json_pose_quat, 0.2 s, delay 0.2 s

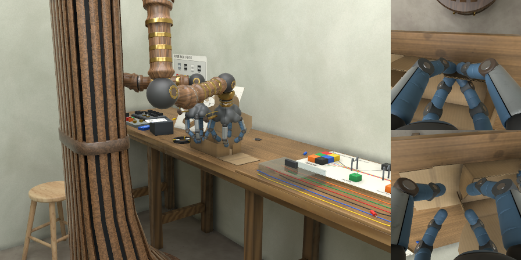R 469 -111 96, 22 24 -94, 66 67 33, 58, tips 0 -38 178, 39 0 178, 0 39 178, -38 0 178. L 434 69 55, -6 -18 -98, -75 65 -8, 3, tips 0 14 177, 14 2 176, 1 -9 178, -9 1 178. Base. Camera -645 -1663 594, 51 83 -23, 85 -52 -1
{"right": {"position": [0.469, -0.111, 0.096], "rotation": [0.056, 0.373, 0.913, 0.156], "gripper": 0.058, "thumb": [0.000, -0.038, 0.178], "index": [0.039, 0.000, 0.178], "middle": [0.000, 0.039, 0.178], "ring": [-0.038, 0.000, 0.178]}, "left": {"position": [0.434, 0.069, 0.055], "rotation": [0.064, 0.410, -0.907, 0.071], "gripper": 0.003, "thumb": [0.000, 0.014, 0.177], "index": [0.014, 0.002, 0.176], "middle": [0.001, -0.009, 0.178], "ring": [-0.009, 0.001, 0.178]}, "base": [0.000, 0.000, 0.000]}

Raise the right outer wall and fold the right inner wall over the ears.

{"right": {"position": [0.430, -0.165, 0.089], "rotation": [0.247, 0.353, 0.888, 0.160], "thumb": [0.000, -0.039, 0.179], "index": [0.038, 0.000, 0.179], "middle": [0.000, 0.038, 0.179], "ring": [-0.039, 0.000, 0.179]}, "left": {"position": [0.432, 0.070, 0.056], "rotation": [0.068, 0.411, -0.907, 0.069], "gripper": 0.000, "thumb": [-0.004, -0.003, 0.167], "index": [0.001, -0.011, 0.169], "middle": [-0.005, 0.028, 0.147], "ring": [0.027, 0.012, 0.148]}}
